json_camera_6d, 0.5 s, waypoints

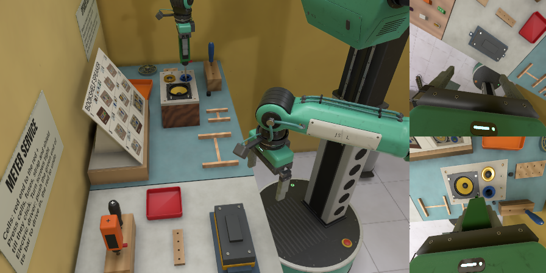R -84 -362 1439, 1 76 64, -18 -63 75, 42. L 148 102 846, 1 76 65, -46 -57 68, 110. Base. Camera 963, -1 -76 -65
{"right": {"position": [-0.084, -0.362, 1.439], "rotation": [-0.983, 0.125, -0.133, -0.183, -0.632, 0.753], "gripper": 0.042}, "left": {"position": [0.148, 0.102, 0.846], "rotation": [-0.889, 0.308, -0.339, -0.458, -0.575, 0.678], "gripper": 0.110}, "base": [0.000, 0.000, 0.000]}

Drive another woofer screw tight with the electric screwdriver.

{"right": {"position": [-0.083, -0.373, 1.414], "rotation": [-0.985, 0.119, -0.125, -0.172, -0.635, 0.753], "gripper": 0.032}, "left": {"position": [0.148, 0.102, 0.846], "rotation": [-0.889, 0.307, -0.339, -0.458, -0.576, 0.678], "gripper": 0.110}, "base": [0.000, 0.000, 0.000]}
